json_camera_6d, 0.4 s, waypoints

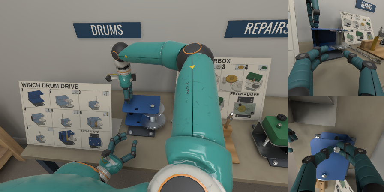R -74 11 761, 5 76 65, -2 -65 76, 10, tips 0 -15 146, 12 10 147, -12 15 147. L -64 184 668, 53 -58 62, 85 31 -43, 38, tips 0 28 145, 12 -27 147, -12 -27 146. Base. Camera 648, -6 -75 -66
{"right": {"position": [-0.074, 0.011, 0.761], "rotation": [-0.998, 0.051, 0.023, -0.016, -0.653, 0.758], "gripper": 0.010, "thumb": [0.000, -0.015, 0.146], "index": [0.012, 0.010, 0.147], "middle": [-0.012, 0.015, 0.147]}, "left": {"position": [-0.064, 0.184, 0.668], "rotation": [-0.052, -0.753, -0.656, 0.848, 0.314, -0.428], "gripper": 0.038, "thumb": [0.000, 0.028, 0.145], "index": [0.012, -0.027, 0.147], "middle": [-0.012, -0.027, 0.146]}, "base": [0.000, 0.000, 0.000]}

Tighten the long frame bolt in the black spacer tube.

{"right": {"position": [-0.074, 0.013, 0.761], "rotation": [-0.650, -0.468, 0.599, 0.758, -0.458, 0.465], "gripper": 0.000, "thumb": [0.000, -0.003, 0.141], "index": [0.012, 0.001, 0.143], "middle": [-0.012, 0.004, 0.143]}, "left": {"position": [-0.063, 0.184, 0.668], "rotation": [-0.051, -0.753, -0.656, 0.848, 0.314, -0.427], "gripper": 0.038, "thumb": [0.000, 0.028, 0.145], "index": [0.012, -0.027, 0.147], "middle": [-0.012, -0.027, 0.146]}, "base": [0.000, 0.000, 0.000]}
